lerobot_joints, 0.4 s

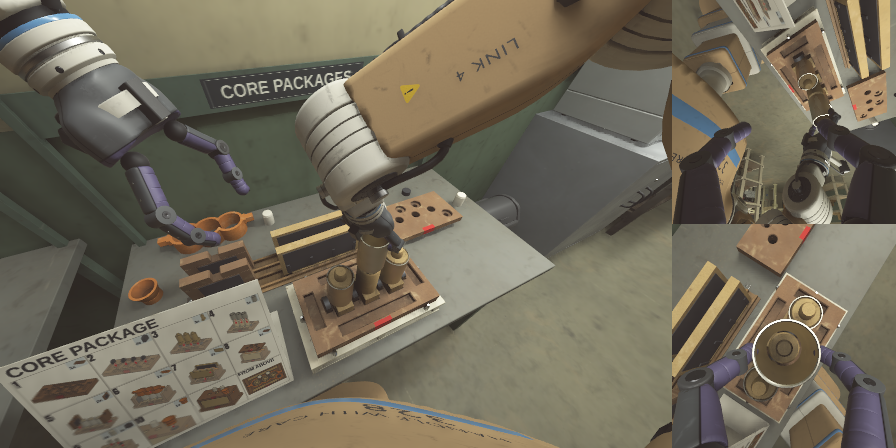R joints 133 -12 -120 105 -67 19 -31, 384 -107 326, 32 -28 -91, -65 -76 1, 58, tips 0 -35 146, 0 39 147. L joints 132 34 -88 109 -70 48 -6, 305 113 500, -7 -42 -90, 98 -19 1, 69, tips 0 43 146, 0 -43 147. Torso joints 579. Base. Camera 97 -5 688, 67 -6 -74, -8 -100 0
{"right_j1.pos": 132.5, "right_j2.pos": -12.1, "right_j3.pos": -120.1, "right_j4.pos": 105.0, "right_j5.pos": -66.6, "right_j6.pos": 19.3, "right_j7.pos": -31.1, "right_grip.pos": 46, "right_thumb_x.pos": 0.0, "right_thumb_y.pos": -35.1, "right_thumb_z.pos": 145.5, "right_index_x.pos": 0.0, "right_index_y.pos": 39.2, "right_index_z.pos": 146.6, "left_j1.pos": 132.1, "left_j2.pos": 33.9, "left_j3.pos": -88.5, "left_j4.pos": 109.5, "left_j5.pos": -70.2, "left_j6.pos": 48.0, "left_j7.pos": -6.1, "left_grip.pos": 55, "left_thumb_x.pos": 0.0, "left_thumb_y.pos": 43.3, "left_thumb_z.pos": 145.7, "left_index_x.pos": 0.0, "left_index_y.pos": -42.5, "left_index_z.pos": 146.6, "t1.pos": 579.0, "forward.pos": 0.0, "left.pos": 0.0, "turn_left.pos": 0.0}

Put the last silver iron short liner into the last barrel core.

{"right_j1.pos": 125.8, "right_j2.pos": -12.7, "right_j3.pos": -120.4, "right_j4.pos": 104.6, "right_j5.pos": -68.5, "right_j6.pos": 13.4, "right_j7.pos": -29.7, "right_grip.pos": 34, "right_thumb_x.pos": 0.0, "right_thumb_y.pos": -2.9, "right_thumb_z.pos": 134.7, "right_index_x.pos": 0.0, "right_index_y.pos": -7.0, "right_index_z.pos": 129.6, "left_j1.pos": 132.1, "left_j2.pos": 33.9, "left_j3.pos": -88.4, "left_j4.pos": 109.6, "left_j5.pos": -70.2, "left_j6.pos": 47.9, "left_j7.pos": -6.0, "left_grip.pos": 55, "left_thumb_x.pos": 0.0, "left_thumb_y.pos": 43.5, "left_thumb_z.pos": 145.7, "left_index_x.pos": 0.0, "left_index_y.pos": -42.8, "left_index_z.pos": 146.6, "t1.pos": 579.5, "forward.pos": -0.1, "left.pos": 0.2, "turn_left.pos": 0.0}
